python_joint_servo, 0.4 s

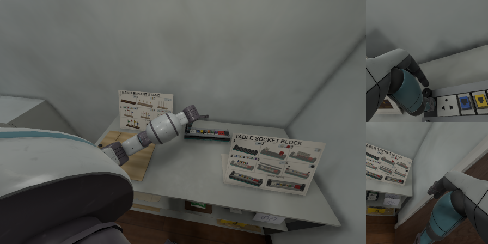R joints -56 51 129 138 117 -101 15, 151 -498 589, 0 0 -100, 100 0 0, 119, tips 21 -14 152, 30 130 154, 6 130 154. L joints 32 38 -26 104 6 -94 72, 668 376 68, 0 2 -100, -66 -75 -1, 17, tips 21 -32 153, 23 -84 155, 9 -54 92. Torso joints 548. Base. Head 34 44. Camera 123 47 731, 59 40 -70, 56 -83 0
right.servo_j([-0.982, 0.893, 2.259, 2.412, 2.045, -1.758, 0.265])
right.gripper.move(0.119)
right.move_thumb(0.021, -0.014, 0.152)
right.move_index(0.030, 0.130, 0.154)
right.move_middle(0.006, 0.130, 0.154)
left.servo_j([0.554, 0.661, -0.447, 1.818, 0.112, -1.649, 1.260])
left.gripper.move(0.017)
left.move_thumb(0.021, -0.032, 0.153)
left.move_index(0.023, -0.084, 0.155)
left.move_middle(0.009, -0.054, 0.092)
torso.move(0.548)
base.move(0.000, 0.000, 0.000)
head.move(0.598, 0.772)

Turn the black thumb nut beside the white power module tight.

right.servo_j([-0.982, 0.893, 2.260, 2.413, 2.045, -1.758, 0.266])
right.move_middle(0.006, 0.130, 0.155)
left.servo_j([0.542, 0.667, -0.442, 1.826, 0.103, -1.646, 1.271])
left.gripper.move(0.016)
left.move_index(0.023, -0.085, 0.155)
